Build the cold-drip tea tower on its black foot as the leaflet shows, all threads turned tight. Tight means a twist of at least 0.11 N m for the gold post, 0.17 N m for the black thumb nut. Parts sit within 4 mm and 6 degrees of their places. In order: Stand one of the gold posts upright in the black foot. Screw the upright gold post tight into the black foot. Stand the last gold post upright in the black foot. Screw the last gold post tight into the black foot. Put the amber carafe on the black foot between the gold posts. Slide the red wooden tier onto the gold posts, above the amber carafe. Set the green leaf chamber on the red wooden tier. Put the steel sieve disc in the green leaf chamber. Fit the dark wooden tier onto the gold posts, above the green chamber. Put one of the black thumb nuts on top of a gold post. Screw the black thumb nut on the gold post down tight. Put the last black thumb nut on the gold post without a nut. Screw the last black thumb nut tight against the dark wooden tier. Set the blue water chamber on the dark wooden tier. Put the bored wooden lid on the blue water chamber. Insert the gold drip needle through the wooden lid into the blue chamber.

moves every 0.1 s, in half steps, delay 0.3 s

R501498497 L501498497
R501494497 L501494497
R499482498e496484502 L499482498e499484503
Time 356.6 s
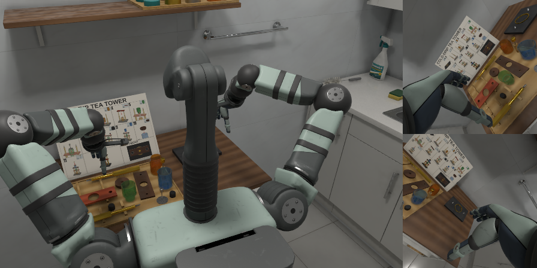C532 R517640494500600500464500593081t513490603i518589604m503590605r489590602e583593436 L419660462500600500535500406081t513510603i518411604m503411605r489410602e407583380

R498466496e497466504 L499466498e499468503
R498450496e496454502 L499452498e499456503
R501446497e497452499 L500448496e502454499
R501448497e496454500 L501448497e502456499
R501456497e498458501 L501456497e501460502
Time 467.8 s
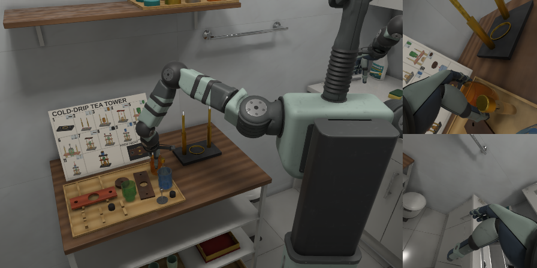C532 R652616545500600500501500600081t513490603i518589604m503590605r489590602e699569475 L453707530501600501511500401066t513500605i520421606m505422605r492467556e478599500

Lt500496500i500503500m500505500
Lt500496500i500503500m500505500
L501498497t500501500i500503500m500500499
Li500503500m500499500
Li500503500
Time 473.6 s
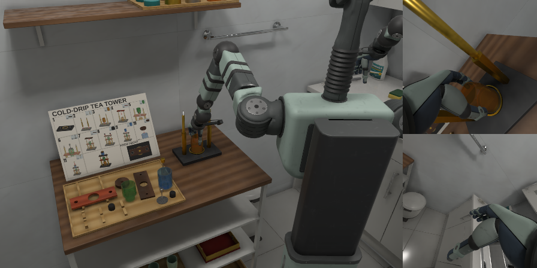C532 R652616545500600500501500600081t513490603i518589604m503590605r489590602e699569475 L495703567502600500541499409056t513497604i520428605m505428605r491465547e521590527

Lt500502500r501502505
Lr501501505
Lt500499500r500500504
L499498498r500499503
L499496498
L499494498
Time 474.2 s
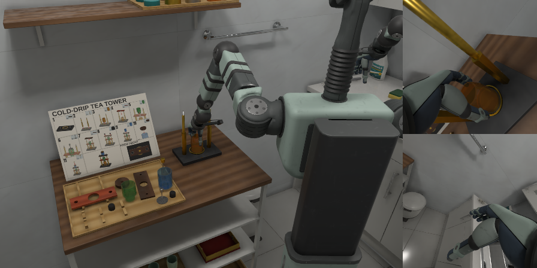C532 R652616545500600500501500600081t513490603i518589604m503590605r489590602e699569475 L495703567502600500541499409068t513501604i520421605m505421605r492467553e521590527

L499484498
L499470498
L499446498
L499422498
L495398498
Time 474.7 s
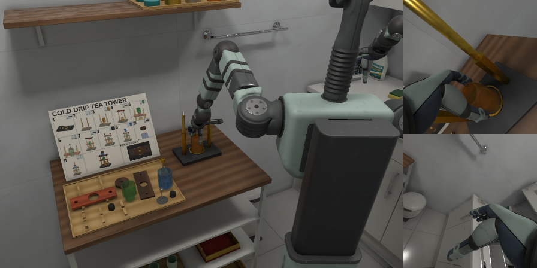C532 R652616545500600500501500600081t513490603i518589604m503590605r489590602e699569475 L494701567502600500541499409067t513501604i520421605m505421605r492466555e521588526

L487382497
L473376491501498502500
L457384481
L433416464
L411448446
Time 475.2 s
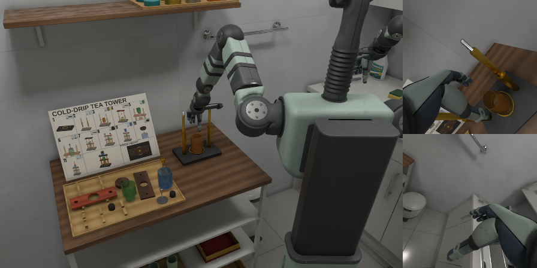C532 R652616545500600500501500600081t513490603i518589604m503590605r489590602e699569475 L493678567502600500540499409067t513501604i520421605m505421605r492466555e524568514

L398486430498498501500
L400510425
L403526421
L408532418
L410536418
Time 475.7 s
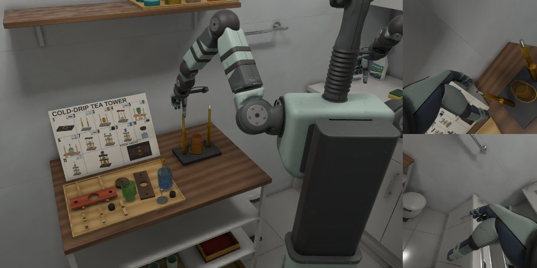C532 R652616544500600500501500600081t513490603i518589604m503590605r489590602e699569475 L476663557501600500541499409067t513501604i520421605m505421605r492466555e515561502

L412540417501498502500
L412542417
L414544418
L417544418
L416544417498498501500
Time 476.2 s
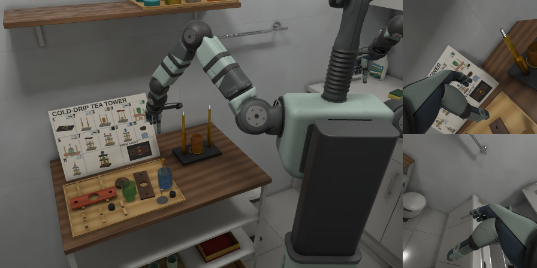C532 R652616545500600500501500600081t513490603i518589604m503590605r489590602e699569475 L449673534501600500542500409067t513501604i520421605m505421605r492466555e490570492

L416544417
L416546417
L416546417
L416546417
L417546418
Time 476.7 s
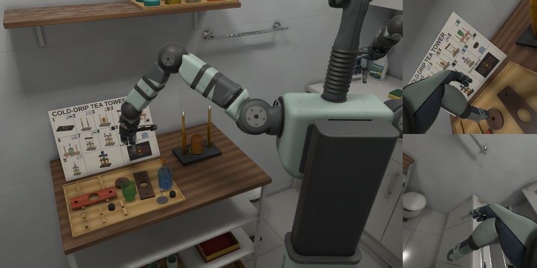C532 R652616545500600500501500600081t513490603i518589604m503590605r489590602e699569475 L427686514501600500543499410067t513501604i520421605m505421605r492466555e474586481

L419548422501500502500e469610442
L432548435
L447546448
L463542465
L481538480
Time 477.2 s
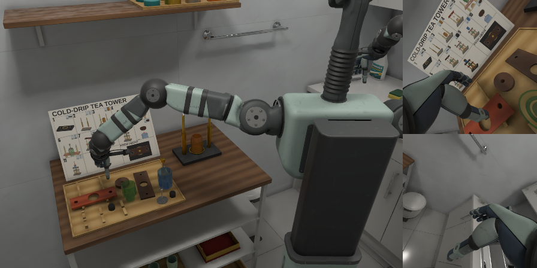C532 R651616544500600500501500600081t513490603i518589604m503590605r489590602e699570475 L405699493501600500543499410067t513501604i520421605m505421605r492466555e464612465

L494530492
L499514498
hold
hold
hold
